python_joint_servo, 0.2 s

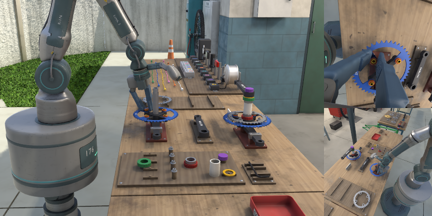R joints -26 9 143 12 17 97, 355 173 68, 16 14 -98, 98 11 17, 18. Torso joints 159. Base. Camera 756 -1114 513, -25 92 -32, 97 26 0
arm.servo_j([-0.446, 0.153, 2.489, 0.213, 0.298, 1.697])
arm.gripper.move(0.018)
torso.move(0.159)
base.move(0.000, 0.000, 0.000)

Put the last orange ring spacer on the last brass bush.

arm.servo_j([-0.448, 0.151, 2.491, 0.207, 0.294, 1.705])
arm.gripper.move(0.015)
